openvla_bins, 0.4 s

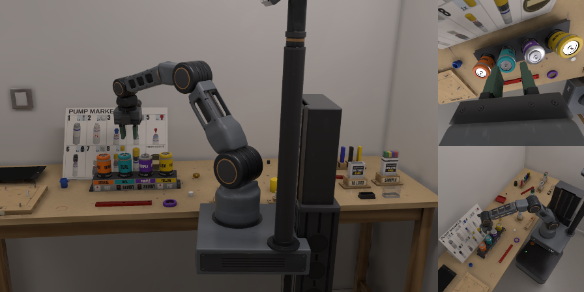R -339 -43 1664, -1 92 40, 100 2 -1, 34. Base. Camera 647, 1 -96 -29

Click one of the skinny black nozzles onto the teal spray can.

203 129 147 124 123 126 66 128 128 128
